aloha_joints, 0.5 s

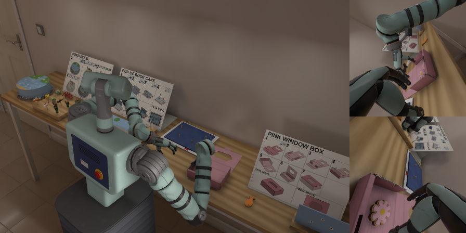R joints 17 31 -4 128 77 -106 2, 434 -221 942, 29 -18 -94, 52 85 0, 45, tips 13 0 105, 12 78 106, 5 37 62. L joints 91 30 -91 136 49 -91 105, 323 -71 989, 33 -7 -94, -52 82 -24, 49, tips 13 -9 104, 18 -70 105, 4 -70 105. Torso joints 279. Base. Camera -602 -904 2043, 63 54 -56, 64 -76 -1
[1.594, 0.526, -1.587, 2.370, 0.856, -1.588, 1.839, 0.61, 0.013, -0.009, 0.104, 0.018, -0.070, 0.105, 0.004, -0.070, 0.105, 0.290, 0.546, -0.066, 2.229, 1.343, -1.857, 0.028, 0.56, 0.013, 0.000, 0.105, 0.012, 0.078, 0.106, 0.005, 0.037, 0.062, 0.279, 0.000, 0.000, 0.000]

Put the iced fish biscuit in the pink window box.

[1.595, 0.526, -1.586, 2.370, 0.857, -1.589, 1.840, 0.61, 0.013, -0.009, 0.105, 0.018, -0.071, 0.105, 0.004, -0.071, 0.105, 0.230, 0.660, 0.100, 2.144, 1.633, -1.824, -0.273, 0.49, 0.013, 0.002, 0.105, 0.013, 0.076, 0.105, 0.005, 0.037, 0.063, 0.279, 0.000, 0.000, 0.000]
